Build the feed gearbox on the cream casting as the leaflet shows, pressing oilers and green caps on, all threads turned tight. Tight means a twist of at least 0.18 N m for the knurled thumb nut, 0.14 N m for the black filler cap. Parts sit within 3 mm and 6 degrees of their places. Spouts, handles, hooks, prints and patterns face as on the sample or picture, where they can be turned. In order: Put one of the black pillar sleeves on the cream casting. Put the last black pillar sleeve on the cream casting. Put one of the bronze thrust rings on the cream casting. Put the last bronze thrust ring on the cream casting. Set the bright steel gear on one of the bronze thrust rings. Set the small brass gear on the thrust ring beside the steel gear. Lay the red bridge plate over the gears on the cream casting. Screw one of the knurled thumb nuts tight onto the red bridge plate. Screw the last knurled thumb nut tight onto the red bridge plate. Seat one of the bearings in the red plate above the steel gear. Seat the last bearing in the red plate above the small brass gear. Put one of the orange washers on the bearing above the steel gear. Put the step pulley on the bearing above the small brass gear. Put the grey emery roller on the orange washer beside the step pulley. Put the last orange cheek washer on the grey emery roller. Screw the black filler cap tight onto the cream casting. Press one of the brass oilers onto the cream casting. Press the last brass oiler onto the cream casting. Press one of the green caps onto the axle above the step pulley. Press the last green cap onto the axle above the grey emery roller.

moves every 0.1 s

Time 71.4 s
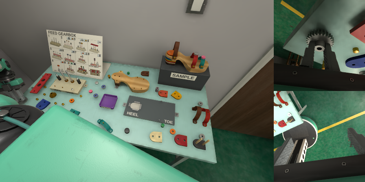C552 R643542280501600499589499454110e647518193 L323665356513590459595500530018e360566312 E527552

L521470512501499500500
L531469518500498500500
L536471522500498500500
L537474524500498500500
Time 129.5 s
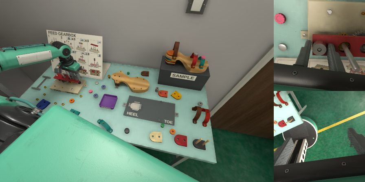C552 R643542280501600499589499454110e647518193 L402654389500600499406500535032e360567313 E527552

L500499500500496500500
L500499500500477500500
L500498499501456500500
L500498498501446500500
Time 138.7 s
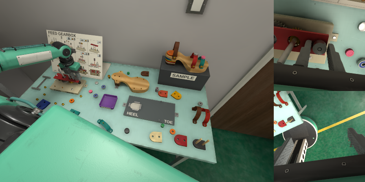C552 R643543280501600499589499454110e647518193 L402655389500600500597500476032e360567313 E527552

L500499499500469500500
hold
hold
L500498499500500500482
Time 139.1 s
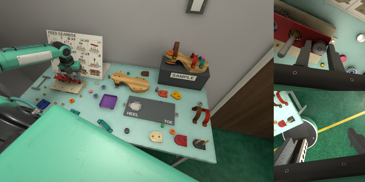C552 R643543280501600499589499454110e647518193 L402655389500600500600500503032e360567313 E527552

hold
hold
hold
L500499499501503500500
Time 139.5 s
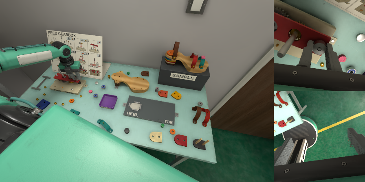C552 R643543280501600499589499454110e647518193 L402654389500600500600500503024e360567313 E527552

L500499499500518500500
L500499499500533500500
L500499499500540500500
L500499499500542500500
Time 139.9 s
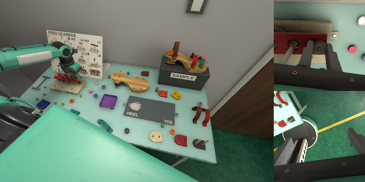C552 R643543280501600499589499454110e647518193 L402654389500600500590500456024e360567313 E527552

L500499499500542500500
L500499499500539500500
L500499499500524500500
L500499499500509500500
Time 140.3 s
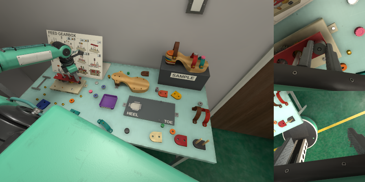C552 R643543280501600499589499454110e647518193 L402654389500600500561500421024e360567313 E527552

hold
hold
L500499499500522500500
L500499499500545500500
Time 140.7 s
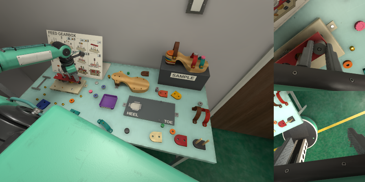C552 R643543280501600499589499454110e647518193 L402654389500600500541500409024e360567313 E527552

L500499499500554500500
L500499499500554500500
L500499499500554500500
L500499499500550500500
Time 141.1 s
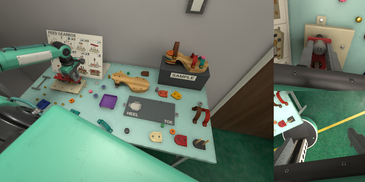C552 R643543280501600499589499454110e647518193 L402655389500600500463500407024e360567313 E527552

L500499498500531500500
hold
L500499498500502500500
hold
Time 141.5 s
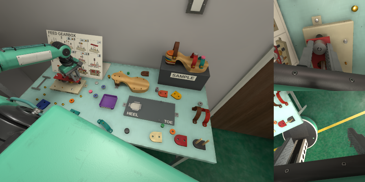C552 R643543280501600499589499454110e647518193 L402655389500600500446500416024e360567312 E527552

hold
L500499499500522500500
L500499499500545500500
L500499498500553500500
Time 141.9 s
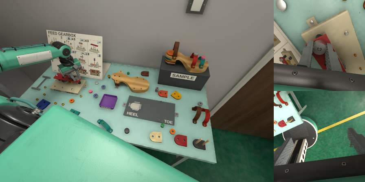C552 R643543280501600499589499454110e647518193 L402655389500600500416500446024e360567313 E527552

L500499498500554500500
L500499498500554500500
L500499498500551500500
L500499498500532500500
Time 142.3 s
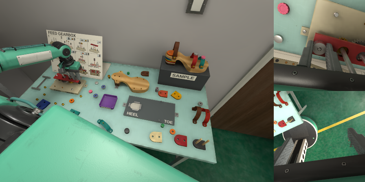C552 R643543280501600499589499454110e647518193 L402655389500600499402501518024e360567312 E527552

hold
hold
hold
L500499498500500500510
L500499498500500500508
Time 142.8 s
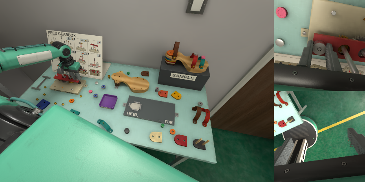C552 R643543280501600499589499454110e647518193 L402655389500600499402501522026e360567312 E527552

hold
hold
L500498500501487500500
L500498500501466500500
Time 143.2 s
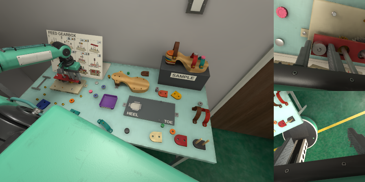C552 R643543280501600499589499454110e647518193 L402655389500600500401500515032e360567313 E527552

L500499499500451500500
L500499498500447500500
L500499499500446500500
L500499499500447500500
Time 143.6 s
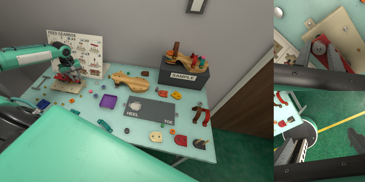C552 R643543280501600499589499454110e647518193 L402654389500600500418500442032e360567313 E527552

L500499499500446500500
L500499499500446500500
L500499499500446500500
L500499499500446500500
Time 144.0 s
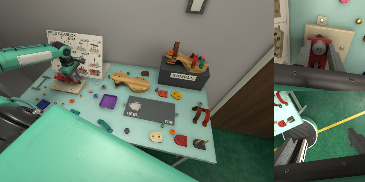C552 R643543280501600499589499454110e647518193 L402655389500600500475500403032e360567313 E527552

L500498499500446500500
L500499499501446500500
L500499499501447500500
L499499498500446500500
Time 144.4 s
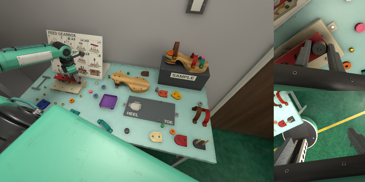C552 R643543280501600499589499454110e647518193 L402655389500600500562500421032e360567313 E527552

L499499498500446499500
L500499499500446499500
L500498499500446500500
L500499499500446500500
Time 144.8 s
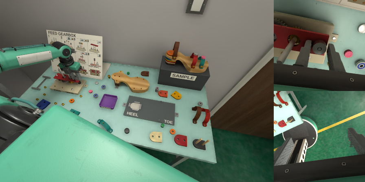C552 R643543280501600499589499454110e647518193 L402654389500600500600500490032e360567312 E527552

L500499499500447500500
L500499499500446500500
L500499499500446500500
L500499499501446500500
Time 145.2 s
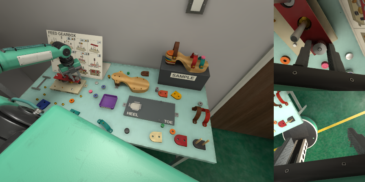C552 R643543280501600499589499454110e647518193 L402655389500600499576501565032e360568313 E527552

L501498499501458500500
L501498499500479500500
L500499499
hold
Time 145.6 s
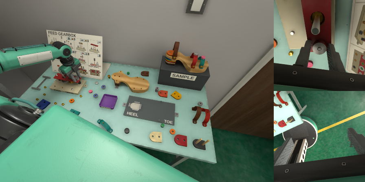C552 R643543280501600499589499454110e647518193 L402654389500600499546501589032e360568313 E527552

L500499498500501499482
hold
hold
hold
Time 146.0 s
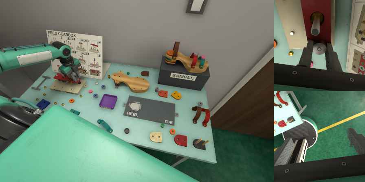C552 R643543280501600499589499454110e647518193 L402655389500600499546500589024e360567312 E527552

L500499499500512500500
L500499499501533500500
L500499499501548500500
L500499499500553500500
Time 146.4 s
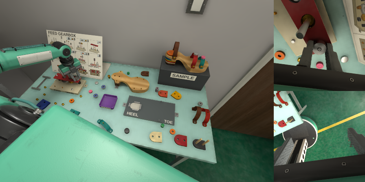C552 R643543280501600499589499454110e647518193 L402655389500600499579500562024e360567312 E527552

L500499499500553500500
L500499499501554500500
L500499499501555500500
L500499499500555500500
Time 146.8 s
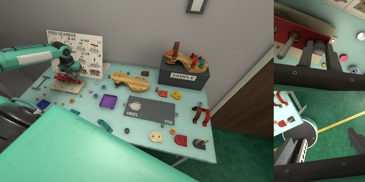C552 R643543280501600499589499454110e647518193 L402655389500600500599500488025e360567312 E527552

L500498498500555501500
L500498499500556501500
L500498499500545500500
L500498498500524500500
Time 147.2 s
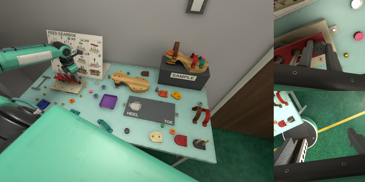C552 R643542280501600499589499454110e647518193 L402655389500600500571500429025e360567312 E527552

hold
hold
hold
hold
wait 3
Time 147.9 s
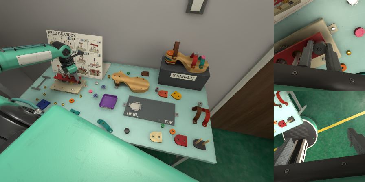C552 R643542280501600499589499454110e647518193 L402655389500600500563500422024e360567312 E527552

L500498498500503500511
hold
hold
hold
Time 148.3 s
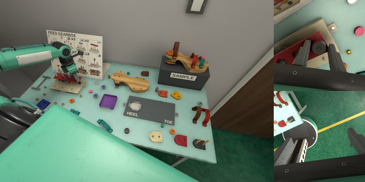C552 R643542280501600499589499454110e647518193 L402654389500600500561500421035e360567312 E527552

L502492498
L507481497500499500500
L521477495500497500517
L539483491500494500500
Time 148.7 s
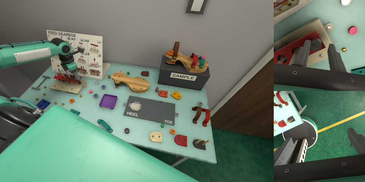C552 R643542280501600499589499454110e647518193 L406648388500600500563500422037e360565312 E527552

L550491488500492500500
L554495488500492500500e512532513
L554498488500492500500e517536516
L554498489500492500500
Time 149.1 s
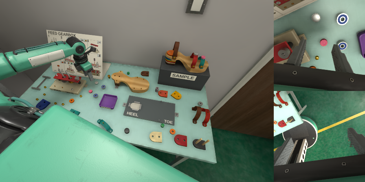C552 R643543280501600499589499454110e647518193 L429646384500600500572500430052e364578317 E527552

L554499488500492500500
L553498488500492500500
L554498488500492499500
L553498488500492499500
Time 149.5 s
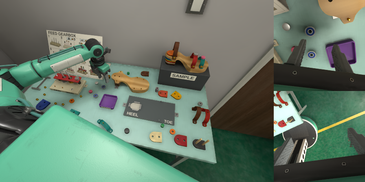C552 R643543280501600499589499454110e647518193 L452645379500600500580500440052e376594325 E527552

L553498488500491500500
L553498488500491500500
L554499488500492500500
L553499488500492500500e542516521
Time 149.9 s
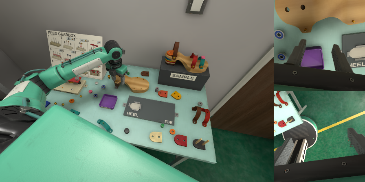C552 R643543280501600499589499454110e647518193 L475645374500600500587500451052e393607333 E527552

L553498488500492500500e541505523
L552498489500492499500e540499523
L553498488500492499500e543500521
L553498488500492499500e545498520
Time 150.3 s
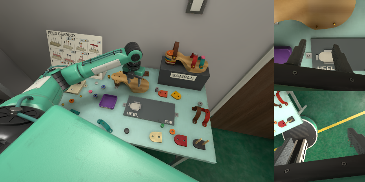C552 R642543280501600499589499454110e646518193 L495644370500600500592500460052e411608343 E527552

L552498488500492500500e547498517
L553498488500492500500e547494516
L553498489500492499500e549497512
L552498489501491499500e550502507
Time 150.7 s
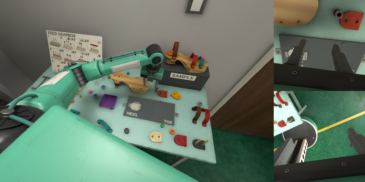C552 R642543280501600499589499454110e646518193 L522644364499600500596500473052e431606350 E527552

L553498488501491499500
L553498488500492499500
L552498489500492499500
L551498489500492500500
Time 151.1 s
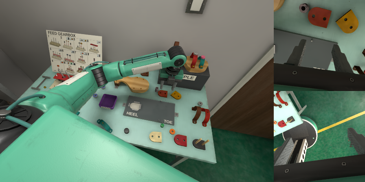C552 R642542280501600499589499454110e646518193 L545643359500600500599500486052e454608350 E527552

L552498489500492500500
L553498488500492499500
L552499488501492499500e551491488
L552499489501492499500e551488486
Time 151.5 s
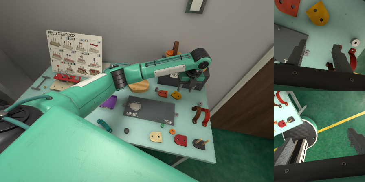C552 R642543280501600499589499454110e646518193 L568643354499600500600501498052e477606345 E527552

L551502489501492499500e552488482
L551507489500492499500
L544516491500493499500
L533526493501495499500
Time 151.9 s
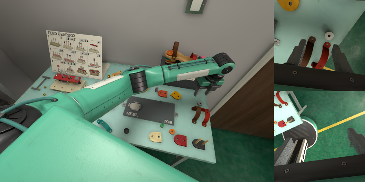C552 R642543280501600499589499454110e646518193 L590647350499600500599501510052e498602336 E527552

L520529496501497499500
L507524499
L500516500
L498508500
